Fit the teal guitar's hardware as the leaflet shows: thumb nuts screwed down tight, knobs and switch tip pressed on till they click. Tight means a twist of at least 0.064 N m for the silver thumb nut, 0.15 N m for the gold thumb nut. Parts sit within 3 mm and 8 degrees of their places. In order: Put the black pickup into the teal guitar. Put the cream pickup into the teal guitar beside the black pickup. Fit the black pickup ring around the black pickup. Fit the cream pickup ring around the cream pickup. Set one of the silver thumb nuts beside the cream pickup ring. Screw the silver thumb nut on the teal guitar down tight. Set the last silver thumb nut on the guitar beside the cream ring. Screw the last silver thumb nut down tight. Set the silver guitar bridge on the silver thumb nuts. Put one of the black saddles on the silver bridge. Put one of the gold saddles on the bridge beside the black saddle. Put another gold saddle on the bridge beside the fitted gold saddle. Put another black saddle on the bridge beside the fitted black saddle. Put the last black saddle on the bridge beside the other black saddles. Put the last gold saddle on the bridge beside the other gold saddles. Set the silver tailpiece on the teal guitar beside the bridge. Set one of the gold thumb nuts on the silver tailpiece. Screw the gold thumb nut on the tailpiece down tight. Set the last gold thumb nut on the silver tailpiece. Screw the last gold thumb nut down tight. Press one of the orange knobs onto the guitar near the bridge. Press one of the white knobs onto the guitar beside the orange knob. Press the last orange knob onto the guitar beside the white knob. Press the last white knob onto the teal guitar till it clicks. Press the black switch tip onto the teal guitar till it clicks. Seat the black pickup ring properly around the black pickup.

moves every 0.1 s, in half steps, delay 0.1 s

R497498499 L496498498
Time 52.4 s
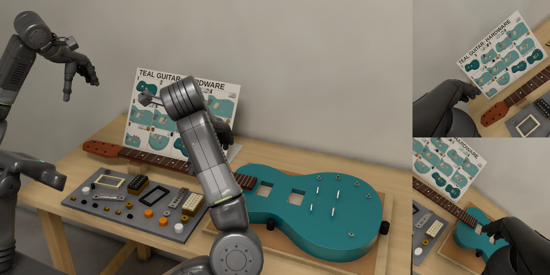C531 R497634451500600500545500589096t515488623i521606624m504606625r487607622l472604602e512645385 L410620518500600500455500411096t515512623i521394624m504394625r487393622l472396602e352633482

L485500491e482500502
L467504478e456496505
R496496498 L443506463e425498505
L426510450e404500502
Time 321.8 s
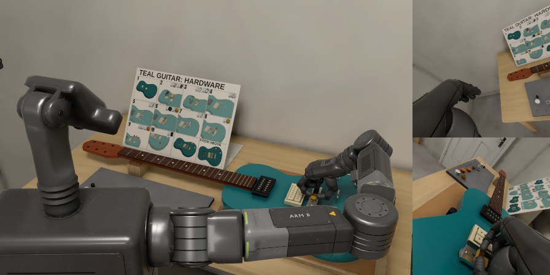C531 R571687477491599504409490540003t518534606i518558608m507545563r490542556l478542551e574639397 L370592478501600501500501400096t515512623i521394624m504394625r487393622l472396602e320601431

hold
R497498499498502501500
R497498499495506503500
R499500498494508505500
R498500496495506504500
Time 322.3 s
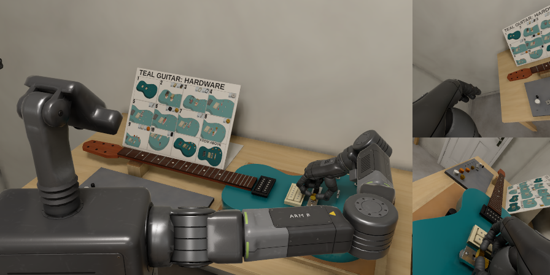C531 R571687477490599503410490541003t518534606i518558608m507545563r490542556l478542551e574640397 L370592478501600501500501400096t515512623i521394624m504394625r487393622l472396602e320601431

R498502496497504504500
R497504499
R498506501
R498504501
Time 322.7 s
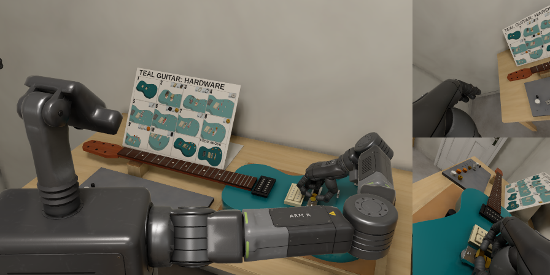C531 R571688477487599501411488545003t518534606i518558608m507545563r490542556l478542551e574640397 L370592478501600501500501400096t515512623i521394624m504394625r487393622l472396602e320601431

R500502500
R498502501
R498504501
R497504499
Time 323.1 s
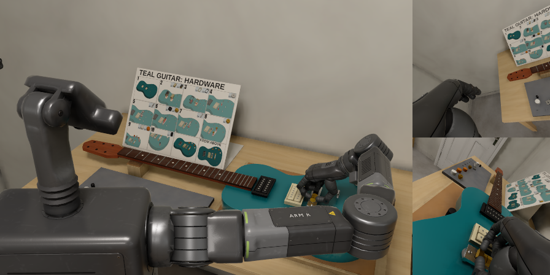C531 R571689477487599501411488545003t518534606i518558608m507545563r490542556l478542551e574640398 L370592478501600501500501400096t515512623i521394624m504394625r487393622l472396602e320601431

hold
hold
hold
R498500501
Rt500503498i501495498
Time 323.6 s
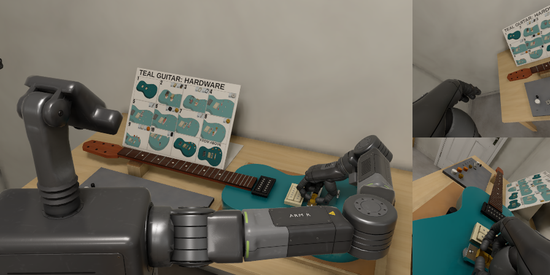C531 R571690477487599501411488545003t517534606i518558608m507545563r490542556l478542551e574640398 L370592478501600501500501400096t515512623i521394624m504394625r487393622l472396602e320601431

Rt500501499i500498499
Rt500499500i500501500
Rt500498500
Rt500497501i500502500
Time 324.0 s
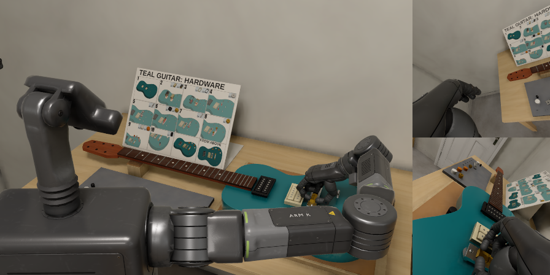C531 R571691477487599501411488545004t517533606i518559608m507545563r490542556l478542551e574640398 L370592478501600501500501400096t515512623i521394624m504394625r487393622l472396602e320601431

Rt500497501i500502500
Rt500496500i499504500
Rt500496500
hold
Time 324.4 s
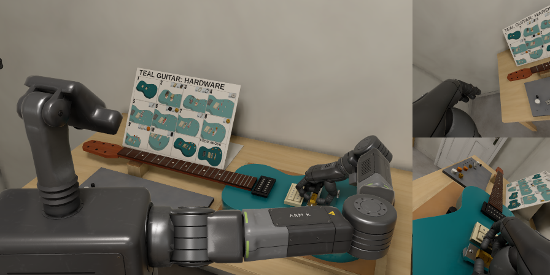C531 R571691477487599501411488545010t517529606i518563608m507545563r490542556l478542551e574640398 L370592478501600501500501400096t515512623i521394624m504394625r487393622l472396602e320601431

Rt500501500i500502500m500499505r500498503l500499501
Rm500499506r501497503
R497494499l500499501
R497490499r500500502l500500502
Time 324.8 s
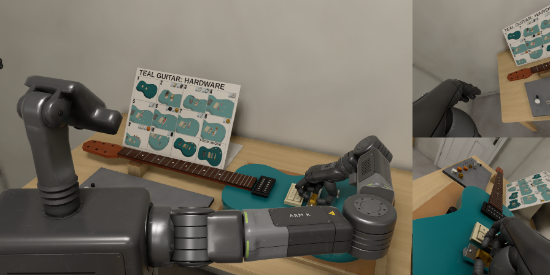C531 R571691477487599501411488545011t518529606i518565608m507544568r490540559l478541552e574640398 L370592478501600501500501400096t515512623i521394624m504394625r487393622l472396602e320601431

R499482498m500500503r500500502
R499476498m500500504r500501504l501499505
R497470499m500500504r500500504l501500503
R497464499m500500503r500501503l500500503
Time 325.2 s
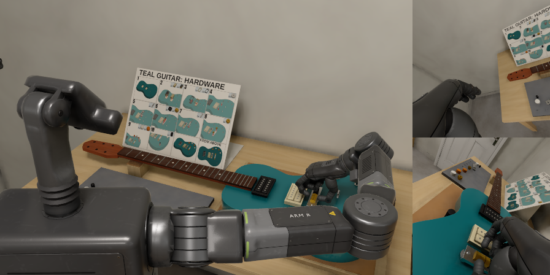C531 R571687477487599501411488545010t518529606i518565608m507544571r490540562l478540556e574640397 L370592478501600501500501400096t515512623i521394624m504394625r487393622l472396602e320601431

R498456501r500500502l500500502
R497454499i500500499r500500502
R497468499
R497486499m500500501l501500501
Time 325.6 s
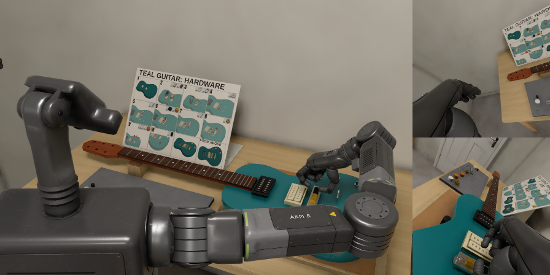C531 R571679477487599501411488545010t518529606i518565608m507544574r490540565l478540558e574639398 L370592478501600501500501400096t515512623i521394624m504394625r487393622l472396602e320601431

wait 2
Rl500499501
Rt500499501i500501502
Rt501493509i499509511m499501511
Rt501480517i500524518m498512533
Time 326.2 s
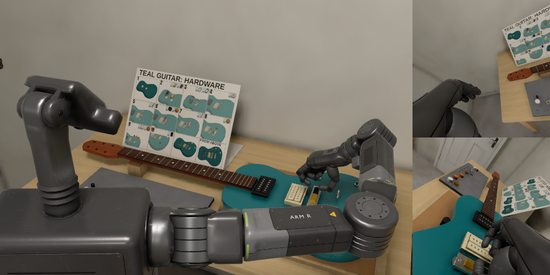C531 R571679477487599501411488545010t518529606i518565607m507544574r490540566l479539559e574639398 L370592478501600501500501400096t515512623i521394624m504394625r487393622l472396602e320601431

Rt500469516i503534514m499541547
Rt499469508i506528505m500554538
Rt498479501i506514499m502549517
Rt497489498i504505499m501528502
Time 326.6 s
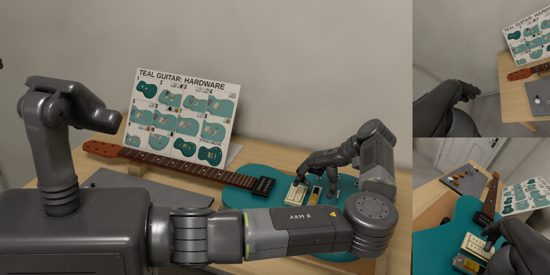C531 R571679477487599501411488545076t518498625i520601626m505579623r490540566l479539560e574639398 L370592478501600501500501400096t515512623i521394624m504394625r487393622l472396602e320601431

Rm501511499
hold
R486498503
R462498505
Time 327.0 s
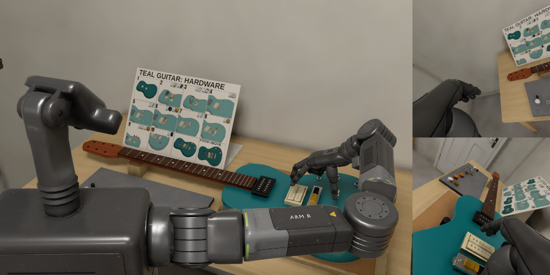C531 R571679477487599501411488545096t515488623i524605624m506606626r490540566l479539560e574639398 L370592478501600501500501400096t515512623i521394624m504394625r487393622l472396602e320601431

R436498509499504498500t500505501i500492501m500495500
R411498514499510498500t500511502i500486501m500489500
R395498518499518498500t500515501i500486500m500489499
R388498517499524498500t500513500i500489500m500489500
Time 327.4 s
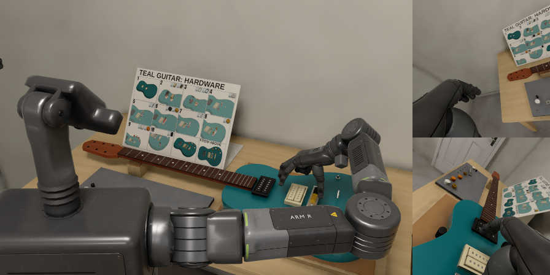C531 R560679479488599501413489547091t515493624i524597626m506601626r490540566l479539560e574638395 L370592478501600501500501400096t515512623i521394624m504394625r487393622l472396602e320601431

R384498517499530498500t500510500i500488500m500488500
R382498518499532498500t500511500i500487500m500488500
R384498519499532498500t500513500i500488500m500488500
R383500520499530498500t500511500i500490500m500488500
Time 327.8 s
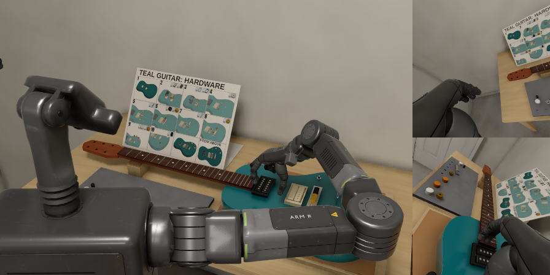C531 R537679483491600501423492563060t515508625i524581625m506585625r490540566l479539560e574636393 L369592478501600501500501400096t515512623i521394624m504394625r487393622l472396602e320601431

R384500521499530498500t500510500i500495500m500488500
R383500520499530498500t500502500i500496500m500495500
R384500519499532498500t500503500m500496500
R384498519499532498500t500501500m500499500e475550595
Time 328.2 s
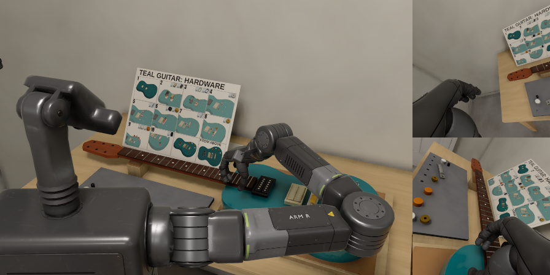C531 R514680487493600502438494578036t515520625i524572625m506572625r490540566l479539560e574643403 L369592478501600501500501400096t515512623i521394624m504394625r487393622l472396602e320601431

R385498520499532498500t500506499i500497499m500496499r500500499l500500499e462550610
R385498520499532498500t500501500i500499500m500499500r500500501l501500500e446548622
R384500519499532498500t500501500i500501500e429546628
R383498520499532498500r500500501e412538630
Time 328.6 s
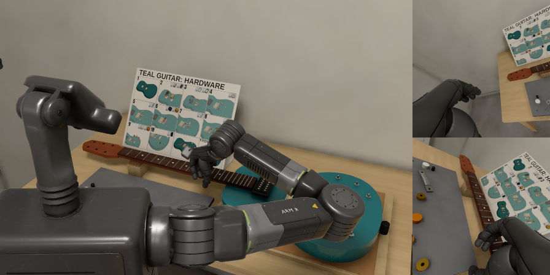C531 R491680491495600502456496590030t515524624i524569625m506569625r490540565l479539559e566653424 L369592478501600501500501400096t515512623i521394624m504394625r487393622l472396602e320601431

R384498519499532498500m500501500e397528626
R384500519498532496500e384518619
R386500518498530496500
R386498518498530496500
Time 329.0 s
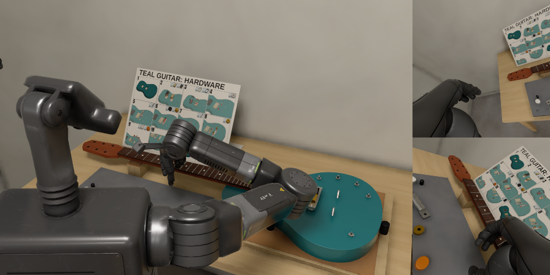C531 R467680495497600502477498597033t515523624i524570625m506570625r490540566l479539560e546660450 L369592478501600501500501400096t515512623i521394624m504394625r487393622l472396602e321601431

R385500516499530498500e366494577
R385500516499530498500e372466567
R387502515499528498500e380438554
R388506517499526498500e385424543
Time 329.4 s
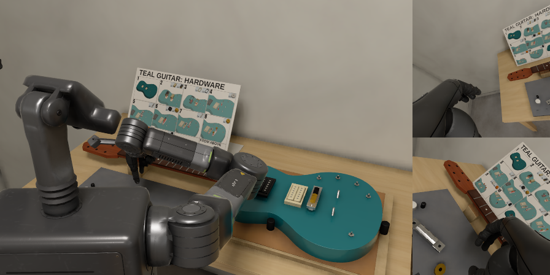C531 R444681499499600501498499600033t515523624i524570625m506571625r490540566l479539560e520657467 L369592478501600501500501400096t515512623i521394624m504394625r487393622l472396602e320601431

R401520515499518498500e400436527
R426546512500508500500e426476512
R454562507e459514502
R479568502e481534498
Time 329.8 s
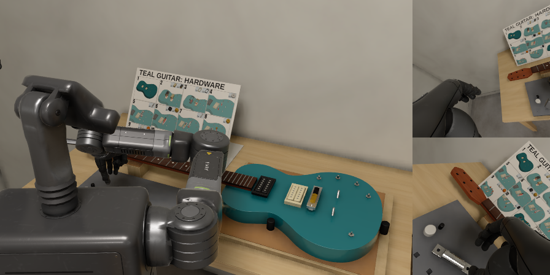C531 R423685502501600500511500599033t515523624i524571625m506571625r490540566l479539560e499646473 L368592478501600501500501400096t515512623i521394624m504394625r487393622l472396602e320601431

R496558500501500502500
R502544499
R501528497
R501512497
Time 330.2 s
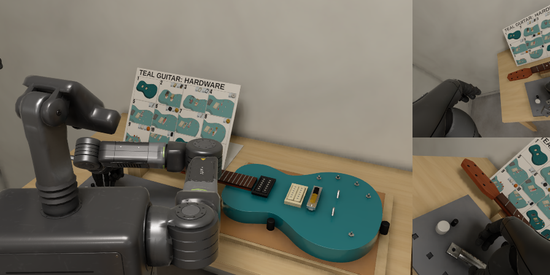C531 R420697503501600500512500599033t515523624i524571625m506571625r490540566l479539560e497652472 L369592478501600501500501400096t515512623i521394624m504394625r487393622l472396602e321601431

hold
hold
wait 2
R505498497
hold
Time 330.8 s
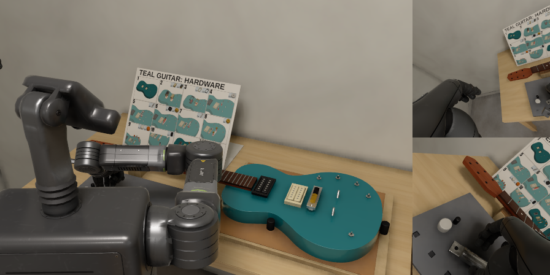C531 R420699503501600500512500599033t515523624i524570625m506571625r490540566l479539560e497653472 L369592478501600501500501400096t515512623i521394624m504394625r487393622l472396602e321601431

R505498497
hold
hold
hold
